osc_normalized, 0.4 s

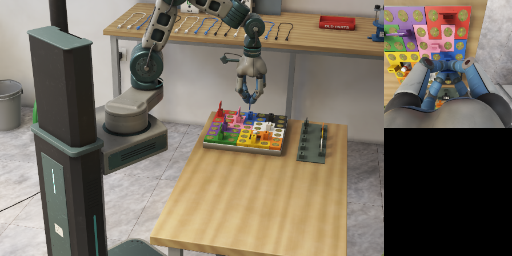R 483 -153 911, 0 0 -100, 98 -18 1, 5, tips 0 -11 157, 11 0 157, 0 13 156, -13 0 157. Base. Camera -1010 -1463 1740, 61 66 -43, 74 -68 1

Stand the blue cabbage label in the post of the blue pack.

[0.005, -0.021, -0.043, -0.011, 0.037, -0.014, 1.00, 0.000, 0.000, 0.000, 0.005, -0.006, 0.000, 0.000, 0.000, 0.000, -0.004, -0.006, 0.001, 0.000, 0.000, 0.000]
